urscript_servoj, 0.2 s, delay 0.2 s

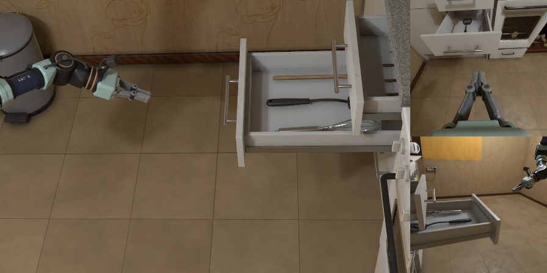R joints -51 -34 107 -66 -48 88, 272 86 141, 87 0 -49, 0 -100 0, 0. Torso joints 232. Base. Camera 643 -1153 1472, -11 63 -77, 99 6 -9
servoj([-0.8948, -0.5973, 1.8650, -1.1557, -0.8392, 1.5329])
rq_move(255)
set_torso([0.232])
set_base([0.000, 0.000, 0.0000])

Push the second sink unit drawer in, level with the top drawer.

servoj([-0.8868, -0.5925, 1.8650, -1.1513, -0.8351, 1.5244])
set_base([0.022, 0.009, 0.0000])
